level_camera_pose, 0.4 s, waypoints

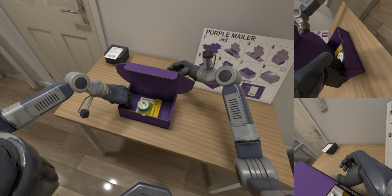R 95 435 470, -86 50 3, 7 5 100, 17, tips 15 31 124, 21 65 125, 4 62 125, -13 62 122, -28 65 110. L -112 545 394, 6 92 38, -99 2 11, 6, tips 15 -35 125, 21 -55 124, 4 -57 125, -12 -60 122, -28 -55 109. Base. Head 12 52. Camera 1386, 0 79 62, 100 0 0
R524609368414550503507505600017t500500500i500500500m500500500r500500500l500500500 L472636349506592538401502511006t500500500i500500500m500500500r500500500l500500500 B500500500 E500500

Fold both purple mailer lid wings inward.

R523609369414551503507505600004t500507500i500493500m500492500r500492500l500490500 L472637349506593537401502510000t505484495i500502500m500504498r500503500l502502499
